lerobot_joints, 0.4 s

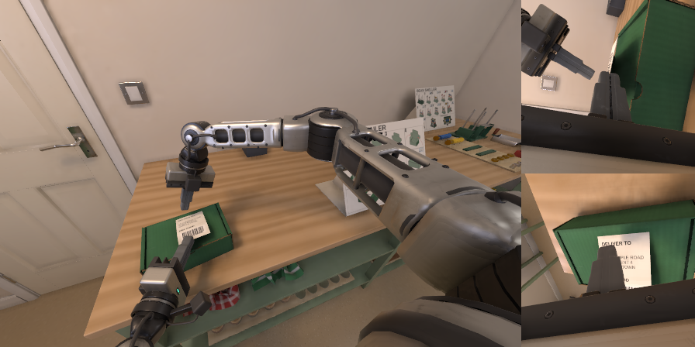R joints 90 22 -96 75 -74 67 -130, 525 -21 127, 0 37 -93, -2 -93 -37, 0. L joints 64 32 -117 122 -44 -71 19, 417 -5 103, 85 -51 -7, -7 3 -100, 0. Torso joints 454. Base. Head -29 35. Camera 117 -42 484, 71 -39 -58, -48 -88 0
{"right_j1.pos": 90.2, "right_j2.pos": 21.9, "right_j3.pos": -95.6, "right_j4.pos": 74.5, "right_j5.pos": -74.3, "right_j6.pos": 67.5, "right_j7.pos": -130.0, "right_grip.pos": 0, "left_j1.pos": 64.1, "left_j2.pos": 32.4, "left_j3.pos": -116.6, "left_j4.pos": 121.7, "left_j5.pos": -44.4, "left_j6.pos": -70.8, "left_j7.pos": 19.2, "left_grip.pos": 0, "t1.pos": 454.5, "forward.pos": 0.0, "left.pos": 0.0, "turn_left.pos": 0.0, "pan.pos": -28.7, "tilt.pos": 35.5}

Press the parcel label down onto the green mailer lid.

{"right_j1.pos": 87.4, "right_j2.pos": 21.9, "right_j3.pos": -96.6, "right_j4.pos": 74.6, "right_j5.pos": -76.0, "right_j6.pos": 64.8, "right_j7.pos": -130.4, "right_grip.pos": 0, "left_j1.pos": 63.9, "left_j2.pos": 31.6, "left_j3.pos": -117.8, "left_j4.pos": 120.1, "left_j5.pos": -45.4, "left_j6.pos": -71.0, "left_j7.pos": 20.7, "left_grip.pos": 0, "t1.pos": 454.1, "forward.pos": 0.1, "left.pos": 0.0, "turn_left.pos": 0.0, "pan.pos": -28.6, "tilt.pos": 35.5}
